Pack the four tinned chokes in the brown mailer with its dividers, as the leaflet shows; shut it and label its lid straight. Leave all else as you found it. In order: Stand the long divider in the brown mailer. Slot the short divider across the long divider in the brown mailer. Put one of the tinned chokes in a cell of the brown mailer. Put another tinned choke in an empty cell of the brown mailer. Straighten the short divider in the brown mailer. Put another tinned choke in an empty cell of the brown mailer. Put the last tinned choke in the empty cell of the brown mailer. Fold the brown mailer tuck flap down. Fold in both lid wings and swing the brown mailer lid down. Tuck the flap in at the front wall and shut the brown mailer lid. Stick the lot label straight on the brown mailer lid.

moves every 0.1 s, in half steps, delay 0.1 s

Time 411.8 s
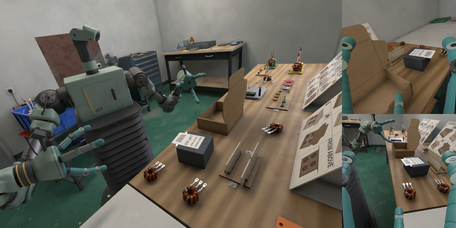C527 R430571345575512564554544428142t500418647i571541647m429541647e343605344 L515570443509499400407465492142t500582647i571459647m429459647e475626524

L455468413495538530500e574498426
L447464411497540530500e578492421
L441462411502542528500e581486418
L436460412507542527500e582478414
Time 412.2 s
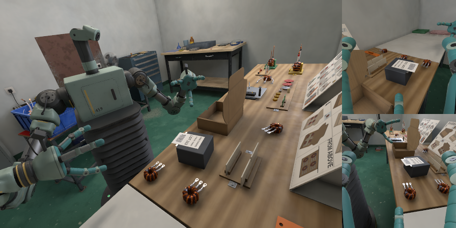C527 R430571345575512564554544428142t500418647i571541647m429541647e343605344 L508566429489496401414451512142t500582647i571459647m429459647e487626512

L432458415513542527500e583470412
L426458419517542526500e585460413
L422458425522542523500e584452414
L418462432527540523500e582442416
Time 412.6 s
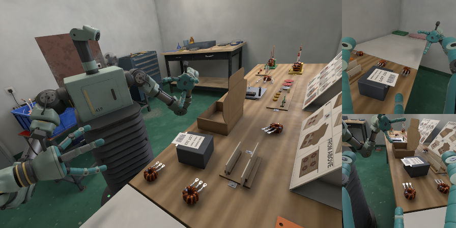C527 R430571345575512564554544428142t500418647i571541647m429541647e343605344 L495559414464500407428436528142t500582647i571459647m429459647e500620499

L416464437532538520500e579434417
L417470444537534517500e574426420
L421474451542530513500
L425480457547524510500
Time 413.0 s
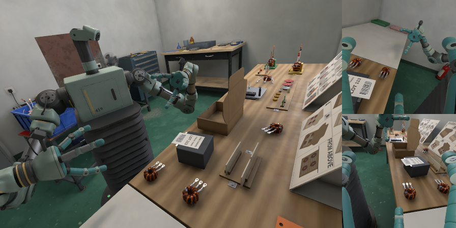C527 R430571345575512564554544428142t500418647i571541647m429541647e343605344 L484555406448510415440426529142t500582647i571459647m429459647e512610486

L431486465550518507500e566400440
L438492471555512506500e560396447
L446496478555506504500e554392458
L455502482558498501500e549388462
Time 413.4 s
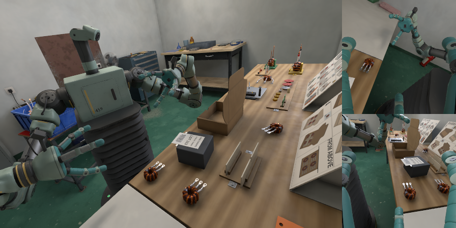C527 R430571345575512564554544428142t500418647i571541647m429541647e343605344 L473554400439529426445417513142t500582647i571459647m429459647e522594477

L466506488559492499500e543388469
L477510493559484499500e537386482
L490512499557476498500e529388492
L499512504557470496500e526392497
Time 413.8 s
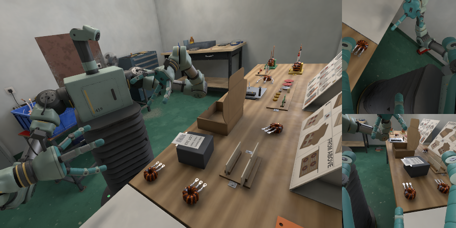C527 R430571345575512564554544428142t500418647i571541647m429541647e343605344 L468556398442551437446418484142t500582647i571459647m429459647e528576474

L510514507556464496500e520394504
L520512510551460496500e514398510
L529512515549454496500e511402520
Re502500499 L534510519545450497500e505406526
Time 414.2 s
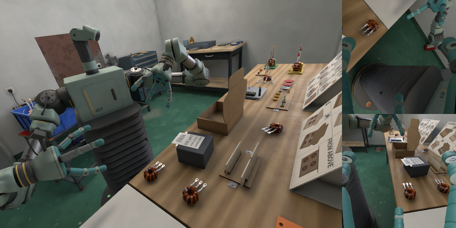C527 R430571345575512564554544428142t500418647i571541647m429541647e343605344 L471559399456571446452430447142t500582647i571459647m429459647e530560475

L539508522542446498500e502412530
L544506526540444499500e498416535
L548504529535442500500e495424538
L551502532531442501500e492434539
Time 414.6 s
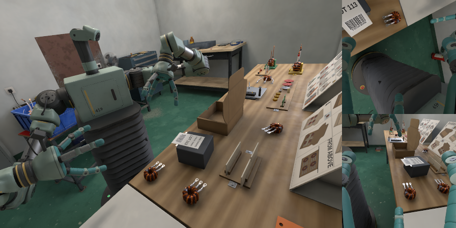C527 R430571345575512564554544428142t500418647i571541647m429541647e343605344 L478561403471583452471445422142t500582647i571459647m429459647e531547480

L551500532529442502500e492440541
L550498534526442504500e490446541
L548498535522444502500e489450543
L545498537520446504500e488458540
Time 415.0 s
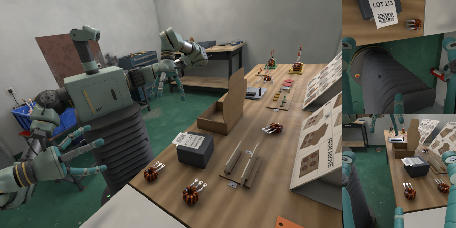C527 R430571345575512564554544428142t500418647i571541647m429541647e343605344 L486562408483589458499457410142t500582647i571459647m429459647e529538487

L544496536518448503500e489462538
L540496535515450505500e489470536
L536496534513452504500e490474533
L532496533511456505500e490480533
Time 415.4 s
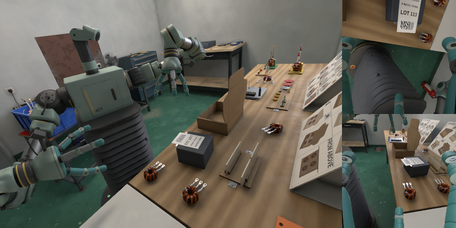C527 R430571345575512564554544428142t500418647i571541647m429541647e343605344 L492562413491592462521464409142t500582647i571459647m429459647e527533494

L531498530509460505500e489482528
L527498529507464504500e491488529
L524498526507468504500e493490523
L518496522505472504500e494490521
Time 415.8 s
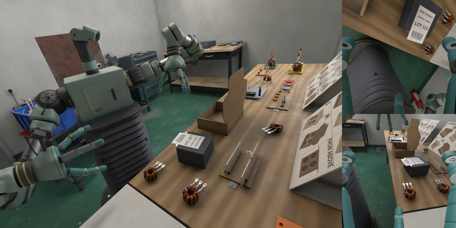C527 R430571345575512564554544428142t500418647i571541647m429541647e343605344 L498562418497594465544470415142t500582647i571459647m429459647e526530499

L515496519505476504500e494490513
L512496516503482503500e495494511
L509498513503486503500e498498508
L504498507502490501500e499498502
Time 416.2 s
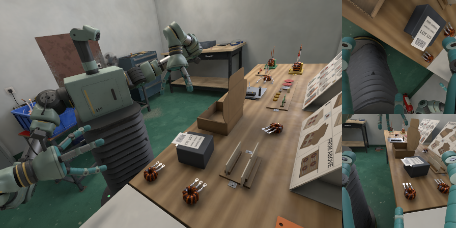C527 R430571345575512564554544428142t500418647i571541647m429541647e343605344 L500562420499594467553473420142t500582647i571459647m429459647e525530502

L501498504
hold
hold
hold
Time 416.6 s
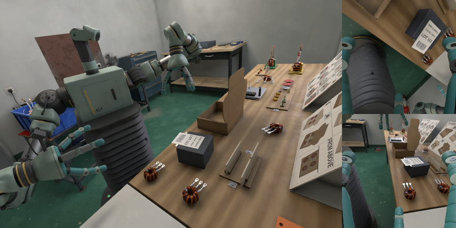C527 R430571345575512564554544428142t500418647i571541647m429541647e343605344 L501562421500595468556474421142t500582647i571459647m429459647e525529502

hold
hold
L497494503
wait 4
R484492499500510513500t500505500i496498500m504498500 L497504497499516496500t500495500i496503500m505503500
